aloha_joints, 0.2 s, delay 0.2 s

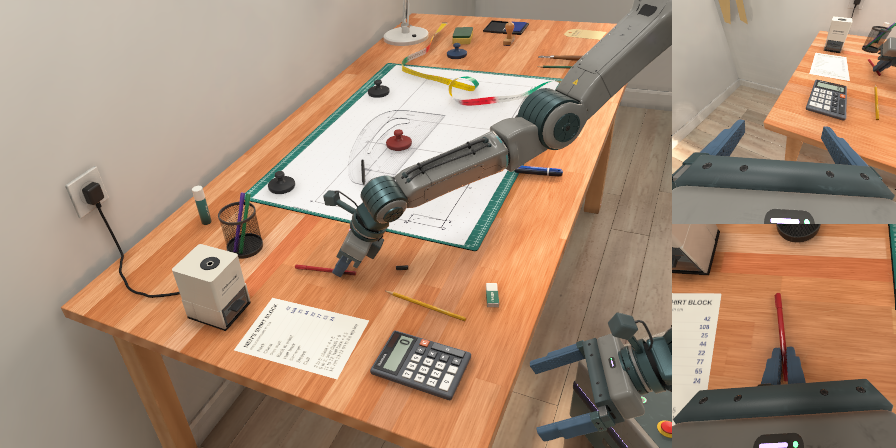R joints 55 -5 28 -24 -61 46, 860 -235 15, 41 -29 -86, -57 -82 0, 8. L joints 14 13 96 38 -55 -31, 700 252 96, 79 -37 -50, -45 -89 -5, 110. Torso joints 737. Camera 1067 736 832, -17 -80 -58, -95 29 -11
[0.253, 0.225, 1.678, 0.669, -0.961, -0.534, 1.00, 0.963, -0.087, 0.488, -0.426, -1.057, 0.808, 0.07, 0.737]

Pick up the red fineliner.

[0.251, 0.226, 1.681, 0.670, -0.962, -0.532, 1.00, 0.900, -0.093, 0.668, -0.404, -1.148, 0.712, 0.00, 0.737]
